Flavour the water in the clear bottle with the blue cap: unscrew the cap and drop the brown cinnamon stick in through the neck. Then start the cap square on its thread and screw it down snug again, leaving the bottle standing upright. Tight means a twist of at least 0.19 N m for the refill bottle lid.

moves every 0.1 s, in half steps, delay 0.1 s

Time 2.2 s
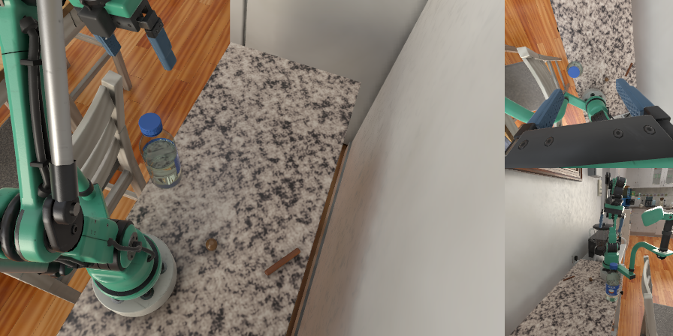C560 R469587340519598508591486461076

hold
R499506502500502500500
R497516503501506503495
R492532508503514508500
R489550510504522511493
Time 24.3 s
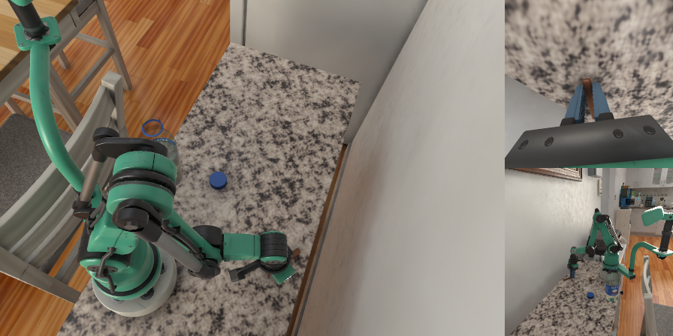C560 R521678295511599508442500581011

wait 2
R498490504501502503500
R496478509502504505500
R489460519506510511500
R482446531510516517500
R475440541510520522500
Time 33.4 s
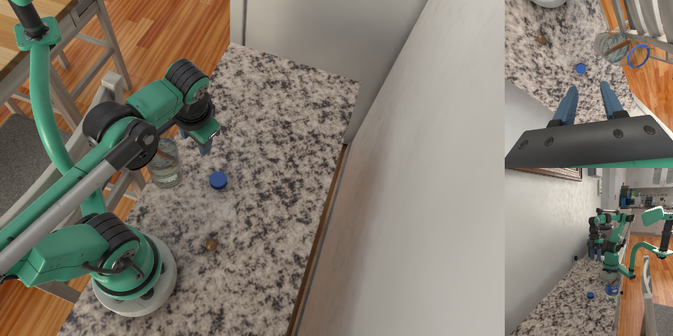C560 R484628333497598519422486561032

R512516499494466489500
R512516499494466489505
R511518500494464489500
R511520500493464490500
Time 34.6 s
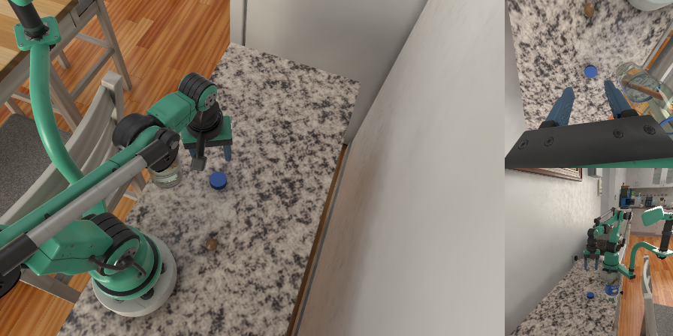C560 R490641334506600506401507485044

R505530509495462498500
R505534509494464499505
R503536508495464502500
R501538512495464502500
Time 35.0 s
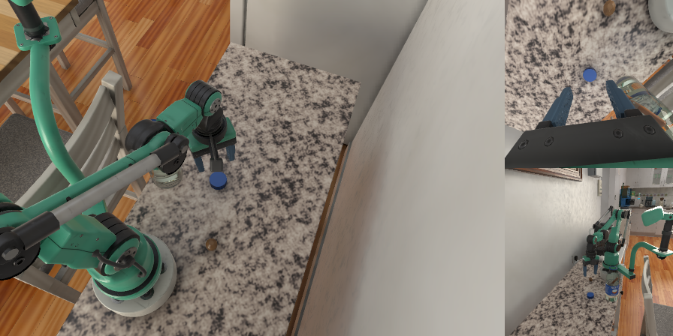C560 R491648336505600503410506458049

R502544514495462502500
R502550516497462503503
R499558517496466505500
R499560517496470505500
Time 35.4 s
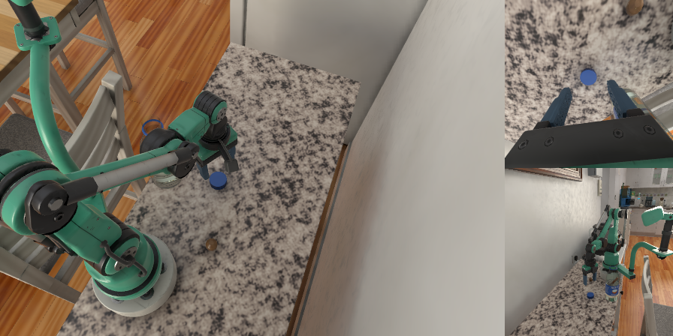C560 R492659339503600501425503434052

R499550513498478504500
R499538506499486502500
R499520502499494502500
hold
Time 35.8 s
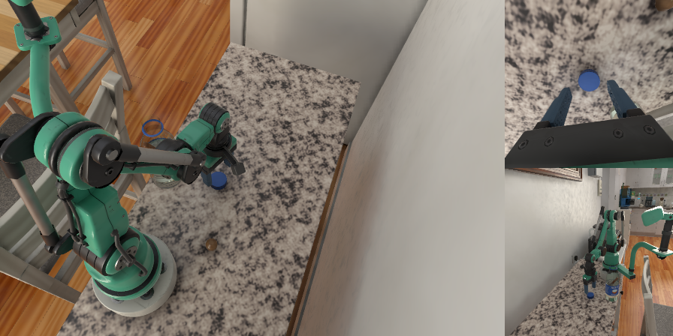C560 R491668341500600500435500424052

hold
hold
hold
hold
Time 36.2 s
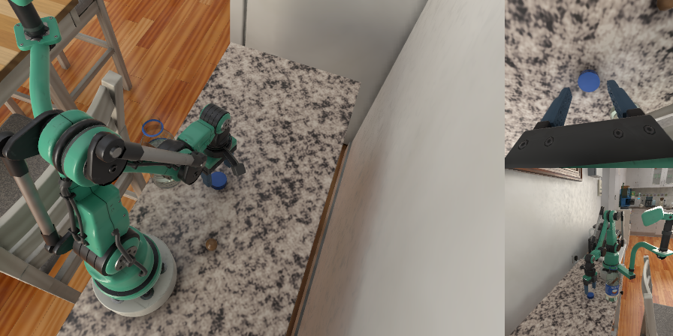C560 R491669341500600500435500424052

hold
R500512500
R499524502
R499532502
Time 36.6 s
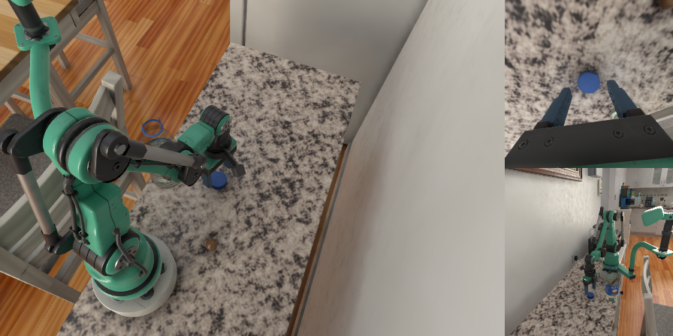C560 R491671342500600500435500424052

R500538500
R500532500
R500520500
R500508500
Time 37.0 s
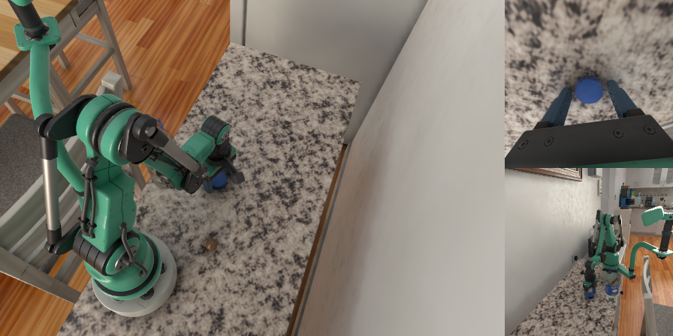C560 R491678342500600500435500424052

hold
hold
R500500500500500500460
R500500500500500500460
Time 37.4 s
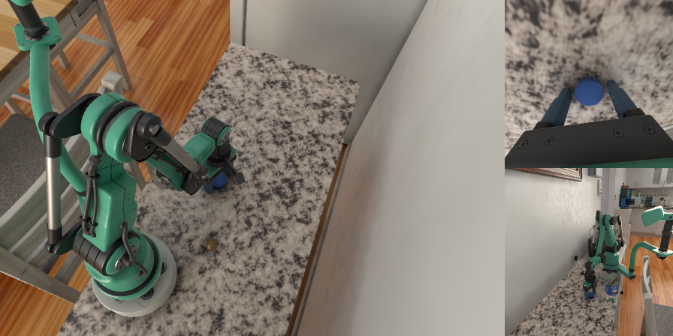C560 R491678342500600500435500424052

R500500500500500500460
hold
R500500500500500500460
R500500500500500500490
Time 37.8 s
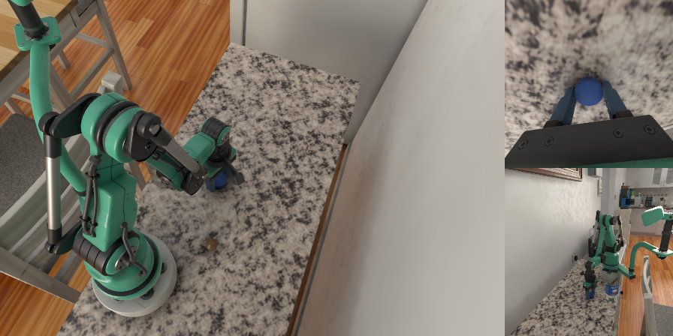C560 R491678342500600500435500424037

R500500500500500500490
R500500500500500500490
hold
hold
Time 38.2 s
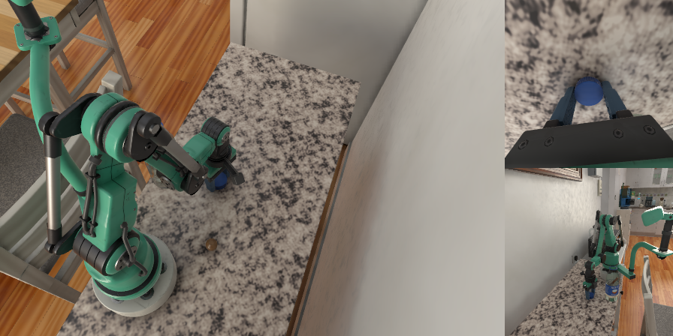C560 R491678342500600500435500424036

hold
hold
R498490499500496500500
R498476499500490500500
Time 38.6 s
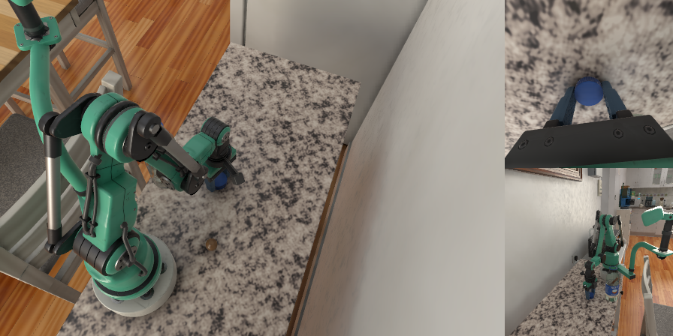C560 R491678342500600500435500424036

R497454501500482500500
R495438502500474500500
R490428502500468500500
R488422503500466500500
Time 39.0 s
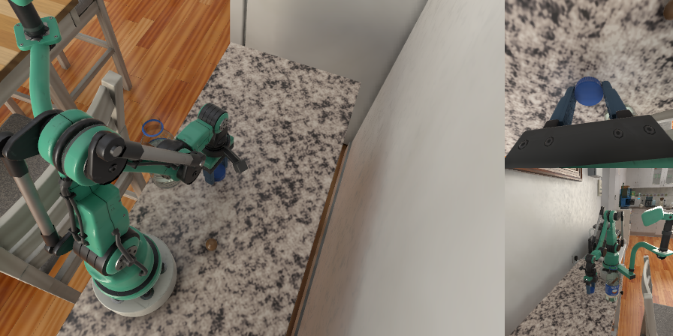C560 R490667342500600500448500414036

R488420503502464501500
R484418502502464501500
R479418502500464500500
R476416505500462500500
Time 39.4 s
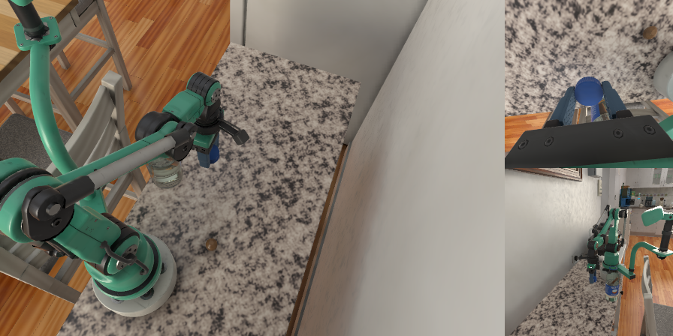C560 R487649342500600500472500404036

R472418505500464500500
R468422503500464500500
R463432503500462500500
R456442505500462500500
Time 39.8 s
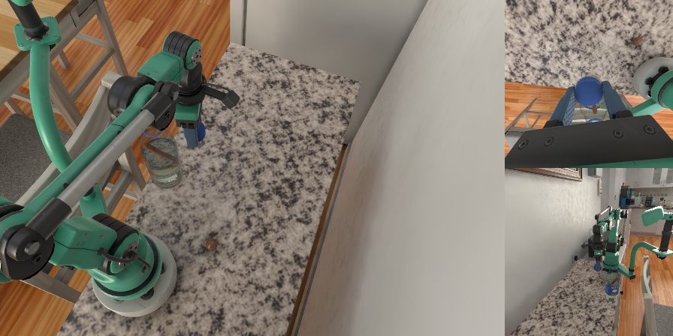C560 R481632343500600500499500400036

R452456505500464500500
R450472504499464502500
R450488504499466502500
R453498503500468500500
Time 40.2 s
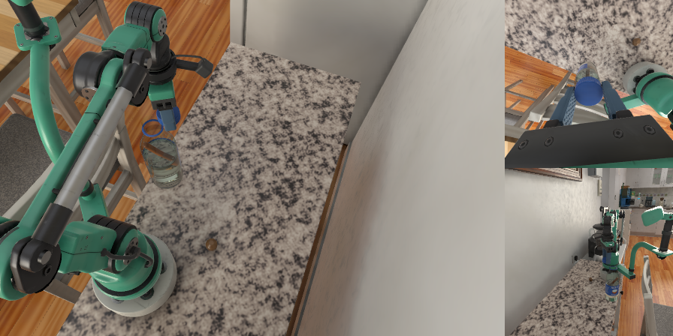C560 R470624344500600500526500404036

R464502502500476500500
R476504500500484500500
R488502501
hold
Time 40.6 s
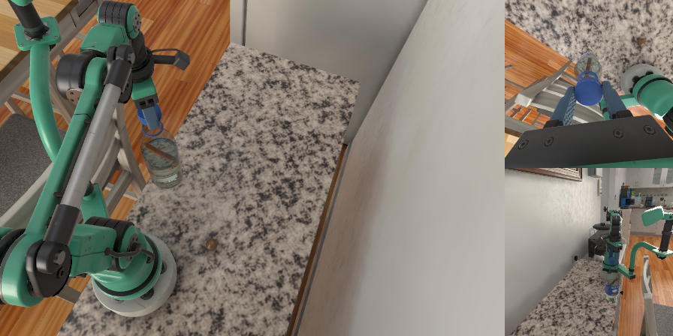C560 R463625344501600500541500409036

R500500500
hold
hold
hold
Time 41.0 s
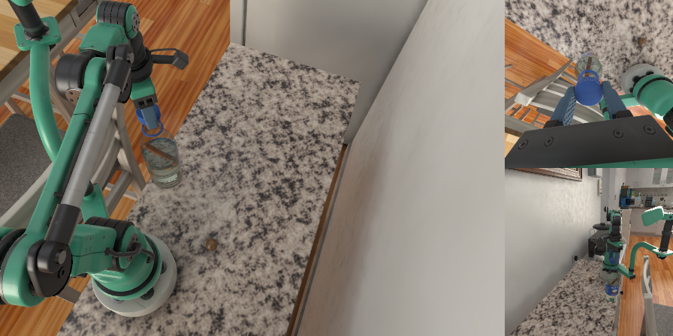C560 R463624344500600500541500409036

hold
hold
R500506500
R500512500
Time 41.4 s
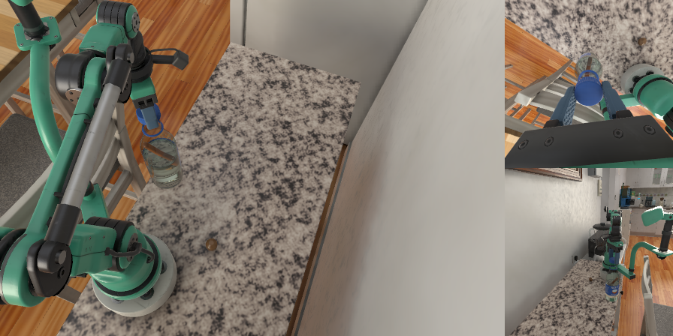C560 R463625344500600500541500409036

R500518500
R500522500
R500524500
R500520500
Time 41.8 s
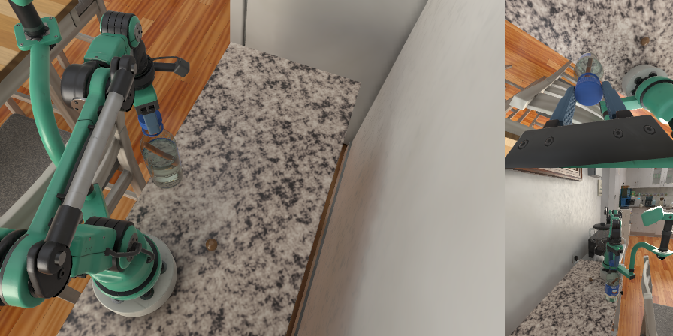C560 R463629344500600500541500409036

R500514500
R500510500
hold
hold
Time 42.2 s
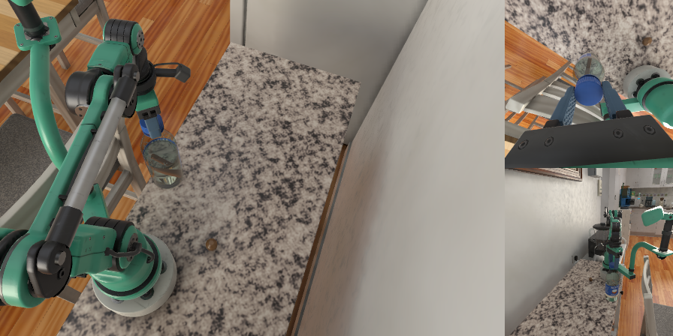C560 R463631344500600500541500409036

hold
R499506502500544500500
R499508502502588501500
R498508499502606501500
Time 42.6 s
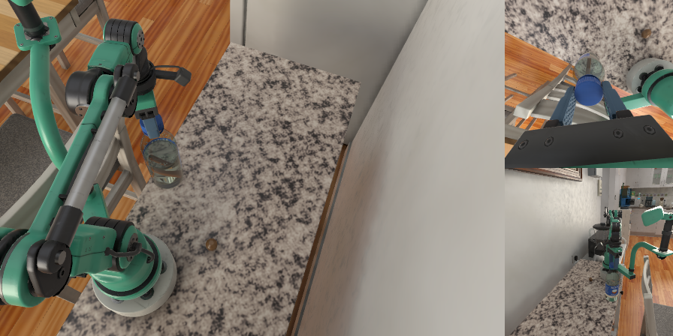C560 R463631344500600500520500402036

R498508499500606500500
R499508502500610500500
R500508500502608501500
R500508500502608501500
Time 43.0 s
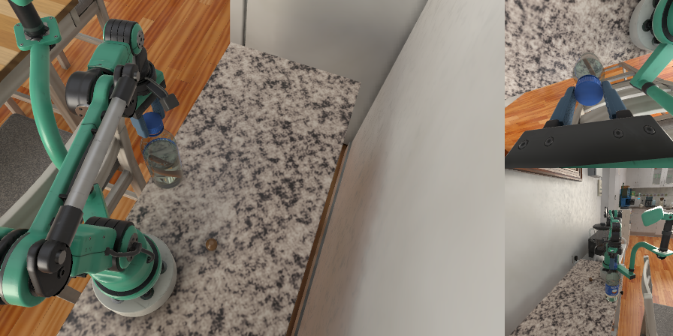C560 R463631344500600500445500417036

R500508500500608500500
R500510500500610500500
R498510499500608500500
R498510499500608500500
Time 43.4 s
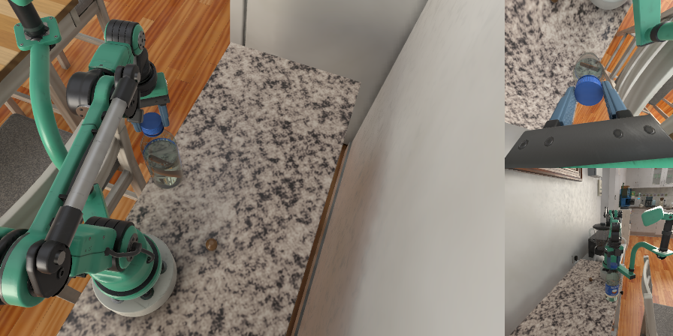C560 R463631344500600500402500481036

R498510499500610500500
R500510500500610500500
R500510500500608500500
R498510499500610500500
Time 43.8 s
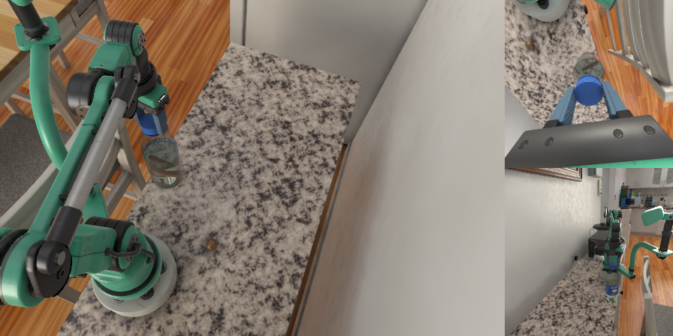C560 R463631344500600500413500549036

R498510499500608500500
R498510499500608500500
R500510500500608500500
R500510500500608500500
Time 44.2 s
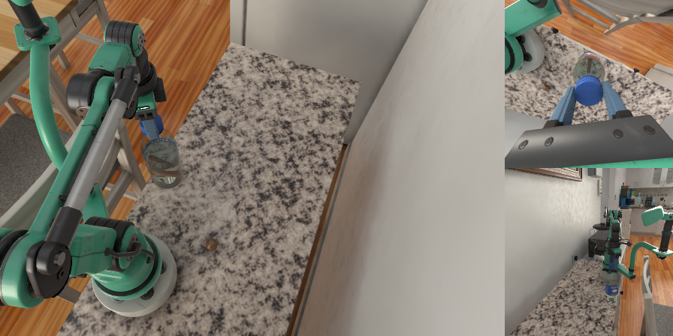C560 R463632344500600500484500599036

R498510499500608500500
R498512499500608500500
R498512499500606500500
R498514499500590500500
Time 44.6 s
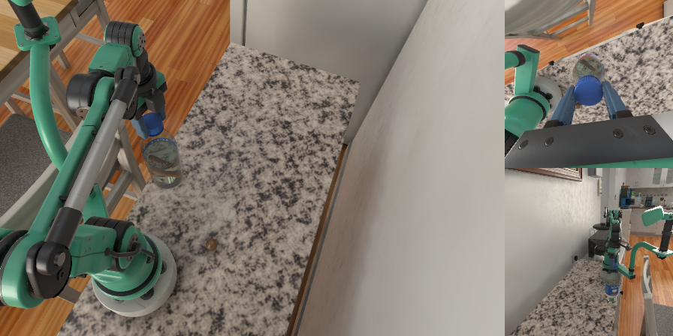C560 R463632344500600500559500581036

R498514499500570500500
R499516502500550500500
R500516500500536500500
R500516500500522500500
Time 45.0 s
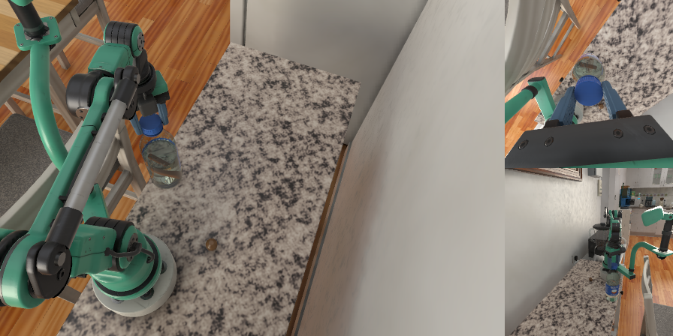C560 R463632344500600500589500546036

hold
hold
hold
R500516500500504500500
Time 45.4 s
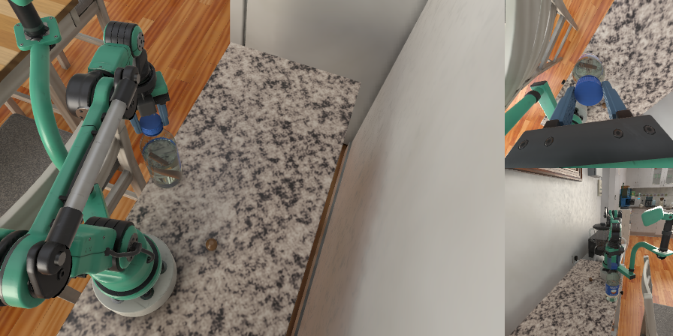C560 R463632344500600500591500541036

R500516500500520500500
R500516500500536500500
R500516500500530500500
hold
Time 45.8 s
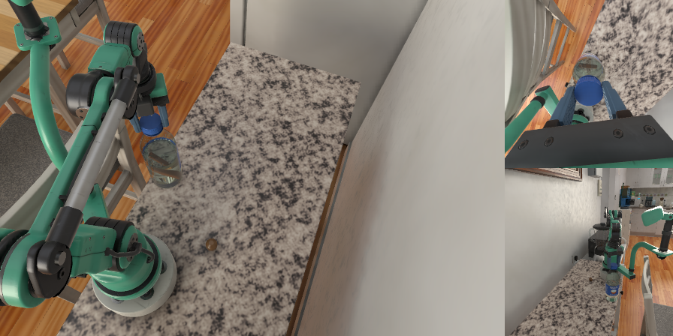C560 R463632345500600500596500527036

hold
R501510498
R501504498500502500515
hold
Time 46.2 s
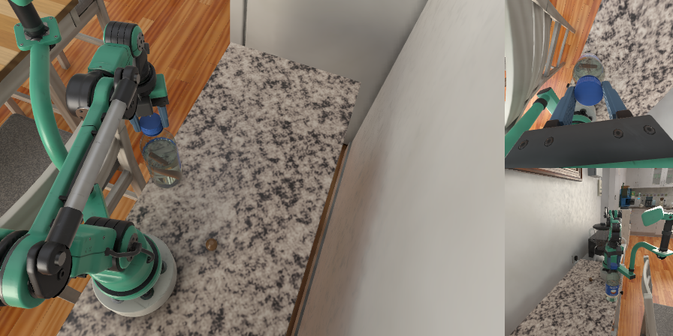C560 R463632344500600501597500524036

hold
hold
R500498500
R500484500
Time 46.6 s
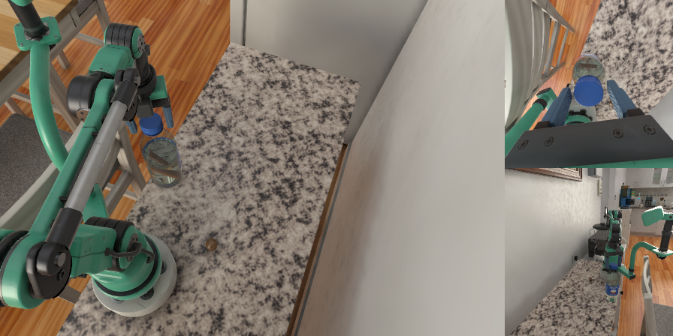C560 R463632344500600500597500524051

R500472500
R499472497504500500500
R499474493509500500500
R499468488519500497500
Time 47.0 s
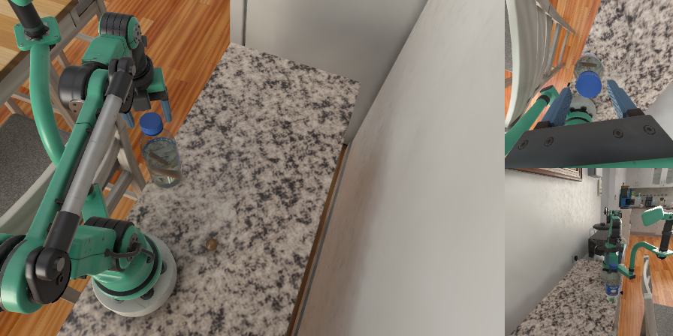C560 R463627344500600502597499524051

R498456486528500497500
R498452484530500496500
R499452482528500497500
R498462486521500498500
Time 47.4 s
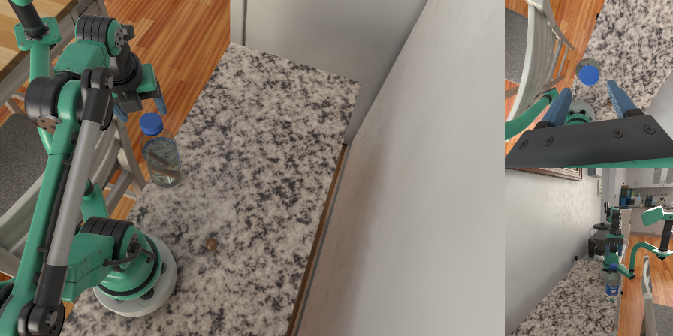C560 R463618341503598522597492523051

R498476490514500498500
R500488496
R500498500503500499500
R500500500
